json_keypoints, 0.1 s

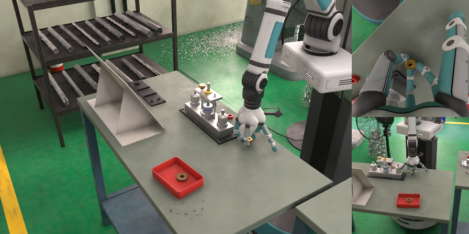R 418 202 19, 0 0 -100, 95 32 0, 22, tips 0 -18 145, 103 -33 137, 11 16 146, -11 15 146, -100 -33 140. Base. Camera 906 1274 857, -16 -83 -54, -98 21 -3
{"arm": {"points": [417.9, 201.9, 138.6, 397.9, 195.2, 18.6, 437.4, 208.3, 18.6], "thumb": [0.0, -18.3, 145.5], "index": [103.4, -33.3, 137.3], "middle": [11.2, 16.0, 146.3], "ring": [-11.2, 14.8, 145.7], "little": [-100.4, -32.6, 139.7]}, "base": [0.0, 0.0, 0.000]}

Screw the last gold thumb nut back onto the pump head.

{"arm": {"points": [422.3, 195.8, 161.1, 409.5, 191.6, 41.1, 434.9, 200.0, 41.1], "thumb": [0.0, -12.3, 142.4], "index": [97.4, -31.3, 141.3], "middle": [7.7, 9.5, 143.2], "ring": [-8.2, 11.3, 143.7], "little": [-100.1, -32.4, 139.7]}}
